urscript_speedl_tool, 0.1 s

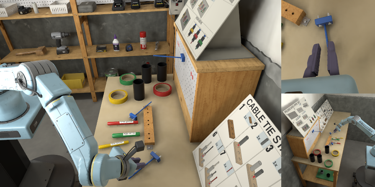R -30 606 438, 61 61 50, 63 0 -77, 16. Camera 643, -3 57 82, 100 5 0

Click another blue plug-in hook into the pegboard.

speedl(in_tool([-0.003, 0.001, 0.040, 0.00, 0.00, 0.00]), a=5)
rq_move(199)
